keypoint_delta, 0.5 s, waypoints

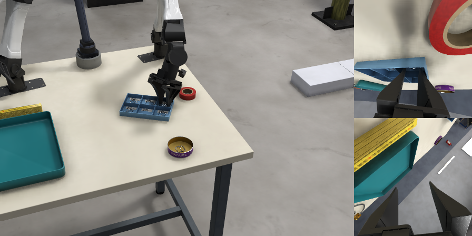R -528 776 1171, 73 37 -57, 66 -58 48, 75. L -18 890 1288, -30 85 -44, 82 0 -57, 30. Camera 905, 2 60 80, 100 -3 0

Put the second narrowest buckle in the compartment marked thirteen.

R500500500 L500477501496501506503500500
